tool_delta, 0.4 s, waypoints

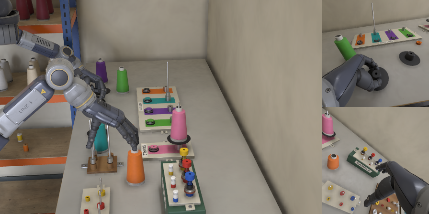R -138 606 1103, 0 100 0, 100 0 7, 96, tips 15 -12 123, 21 106 124, 4 106 125, -13 107 122, -28 104 102. L -299 829 1931, 13 87 -48, -97 0 -25, 25, tips 15 -26 124, 24 -65 125, 7 -68 125, -10 -40 63, -21 -39 57. Base. Camera 1693, -1 41 91, 100 1 0

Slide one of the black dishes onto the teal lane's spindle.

R500500500500500500500t500500500 L507497489500500500485t502479494i498510497m499511496r500500495l500499496 B500500500
